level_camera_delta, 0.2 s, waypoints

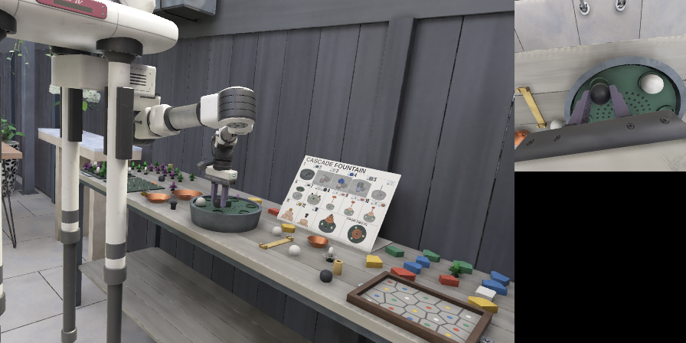R -102 344 1253, -1 100 0, -81 -1 58, 34. Base. Camera 446, 2 17 98, 99 -11 0

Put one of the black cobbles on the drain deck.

R500506499500500500467 B500500500
